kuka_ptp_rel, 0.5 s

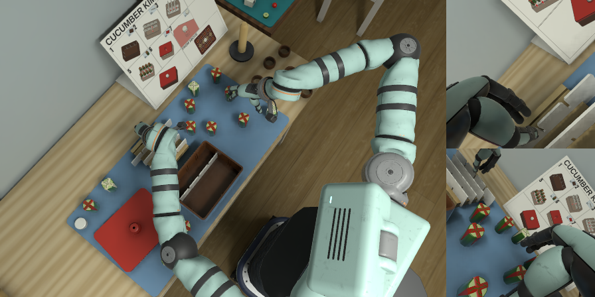R joints 95 89 -78 126 -130 69 -140, 514 -241 164, 0 0 -100, 98 17 0, 81, tips 13 -10 103, 18 89 104, 3 90 105. L joints 85 15 -47 53 57 -88 75, 703 1 79, 1 0 -100, -100 0 -1, 14, tips 12 -26 105, 18 -52 105, 3 -53 105. Torso joints 169. Base. Camera 300 165 1105, 18 -26 -95, -80 -60 1

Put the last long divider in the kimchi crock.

L: PTP_REL {A1 -1.83, A2 -0.98, A3 -1.17, A4 -1.85, A5 -2.51, A6 3.87, A7 -0.93}
L: GRIP(0.0)
L: SET_thumb({thumb_x 0.1, thumb_y -9.6, thumb_z 0.1})
L: SET_index({index_x 0.0, index_y 10.6, index_z 0.3})
L: SET_middle({middle_x 0.0, middle_y 9.3, middle_z 0.2})
